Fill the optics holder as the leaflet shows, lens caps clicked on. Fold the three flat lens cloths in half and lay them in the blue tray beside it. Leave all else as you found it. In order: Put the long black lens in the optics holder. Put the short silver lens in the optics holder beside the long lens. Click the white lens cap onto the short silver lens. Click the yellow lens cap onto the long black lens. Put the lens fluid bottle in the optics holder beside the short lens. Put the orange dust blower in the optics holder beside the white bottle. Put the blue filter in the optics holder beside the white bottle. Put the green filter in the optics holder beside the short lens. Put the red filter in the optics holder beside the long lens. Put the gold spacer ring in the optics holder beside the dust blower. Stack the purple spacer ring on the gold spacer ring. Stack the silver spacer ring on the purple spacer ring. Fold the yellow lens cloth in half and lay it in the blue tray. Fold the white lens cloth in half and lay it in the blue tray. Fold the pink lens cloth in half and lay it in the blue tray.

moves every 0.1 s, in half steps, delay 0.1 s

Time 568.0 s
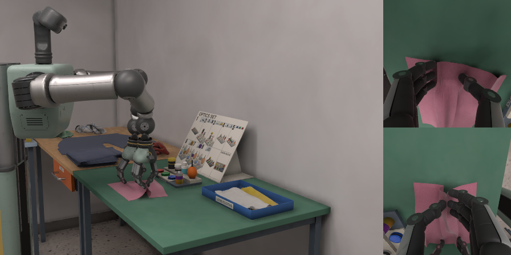C510 R452631667498600499410498456000t500490644i523512647m500507644r477512647e447528601 L431640710488599494590513541046t500533644i523469647m500469647r477469647e433534779

L503504504497500509500t500502501i500503500m500503500r500503500
L505502503494500515500t500498501i500504500m500504500r500504500
L505502503493500517500t500497501i500504500m500504500
L503502504491500518500t500500501i500501500m500501500r500501500
R498498498 L498502500492500514500t500493499i500504499m500505499r500504499
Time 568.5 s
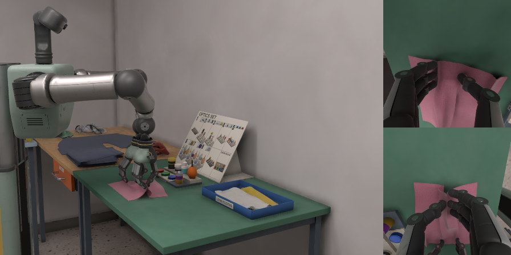C510 R452631667498600499410498456000t500490644i523512647m500507644r477512647e447528601 L433639711478597490588525540039t500529644i523473647m500473647r477473647e432535782

Lt500485496i500509498m500509498r500509498
L491504497500500502500t500481494i500511497m500511497r500511497
L494502499503500495500t500487497i500508499m500508499r500508499
L496502499505500491500t500496500i500504500m500504500r500504500e507490491
L496504499506500487500t500502502i500501501m500501501r500501501
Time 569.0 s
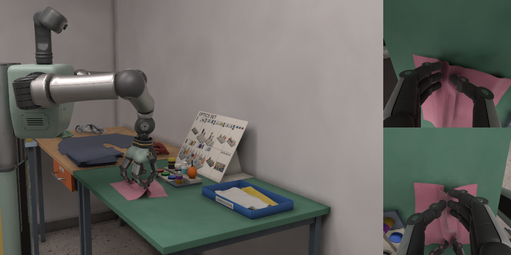C510 R452631667498600499410498456000t500490644i523512647m500507644r477512647e447528601 L432640711478597490588524540012t500513641i523484644m500484645r477484644e432535781

L495504497507500485500t500504502
L495504497507500483500t500504502i500500501m500500501r500500501
L496504499507500483500t500504502r500499502
L496506499507500485500t500504502i500499501m500499501r500498502
L498504498508500486500i500500501
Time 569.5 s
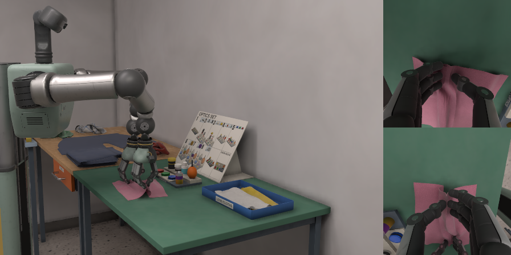C510 R452631667498600499410498456000t500490644i523512647m500507644r477512647e447528601 L431641710493600496591508541016t500517643i523483646m500484646r477484646e434534778

L498504498506500489500
L498506498505500491500
hold
L500506500501498496500m500499501
Lt500501501
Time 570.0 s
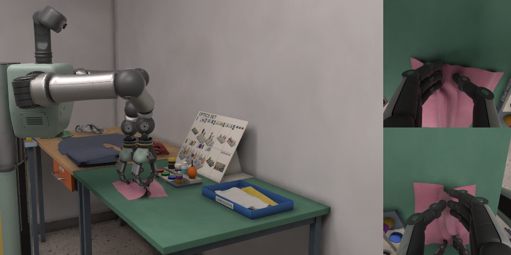C510 R452631667498600499410498456000t500490644i523512647m500507644r477512647e447528601 L431640710499600500591501542018t500520644i523484646m500484646r477484646e435533775

hold
hold
L500500500t500502500i500497501m500497501r500497501
L500494500t500508500i500491501m500491501r500491501
L500486500t500515501i500484501m500484501r500484501
L498478498t500515500i500484500m500483500r500483500
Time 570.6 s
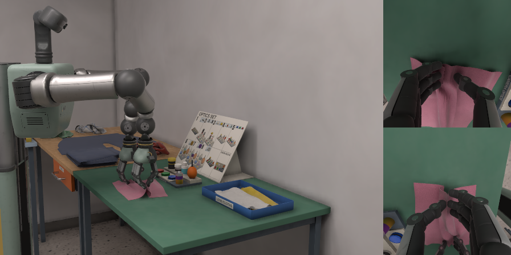C510 R453631667498600499410498456000t500490644i523512647m500507644r477512647e447528601 L431639710500600500591500542033t500526645i523476647m500476647r477476647e435533775

R498494498 L496480499
R498490498 L496488501498500498500
R500488500 L498492500495500497500m500498500r500498500
R500486500 L498492502493500497500i500499500
R500484498 L496490503493500497500
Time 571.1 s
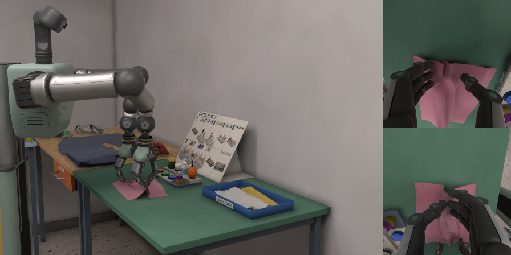C510 R453629667498600499410498456000t500490644i523512647m500507644r477512647e447527601 L431636710502600497591500542055t500537645i523465647m500465646r477465646e433531778

R500482498502500498500 L496488503493498497500
R500482498 L496488501493498497500
R502482498 L496488501493500495500
R502480498e497478505 L496488503493500495500
R502478498500498500500e495470507 L497488505493498495500
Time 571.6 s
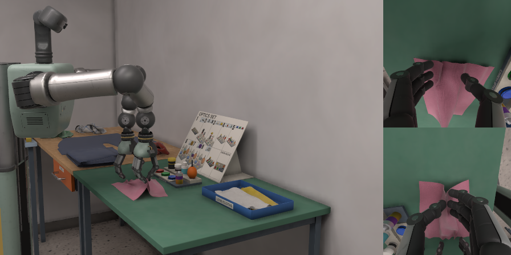C510 R454624667499600500410499456000t500490644i523512647m500507644r477512647e446523599 L431633711505599490590499543055t500537645i523465647m500465646r477464646e429530785

R500478498e495470507 L496488503493498495500
R500478498e496476501 L496486503493500495500
R499482496e496482501 L496488501493500495500
R502482498 L496488503491498497500
R502482498 L496488503493498497500
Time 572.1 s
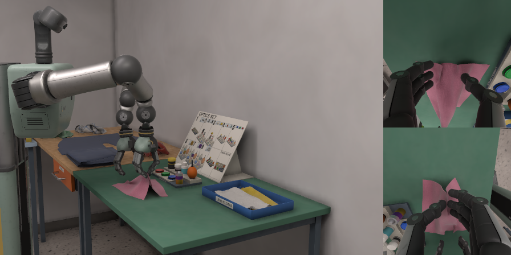C510 R454619666499600500411499455000t500490644i523512647m500507644r477512647e444516599 L430630712509598483590499545055t500537645i523465647m500465646r477464646e424530791

R502480498 L496488501493500495500
R500484498500498498500 L496490501493500497500
R500486498 L496492501495498497500
R500488498 L496492501495500497500
R500488498 L498492500
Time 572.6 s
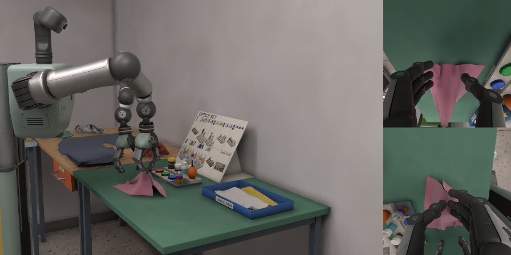C510 R455615666500600500411500455000t500490644i523512647m500507644r477512647e444514599 L430627712513597478589498545055t500537645i523465647m500465646r477464646e420530796

L498496500498500498500
hold
hold
hold
R500498498502500502500 L501498494502500502500t500501500i500498500m500499500r500499500
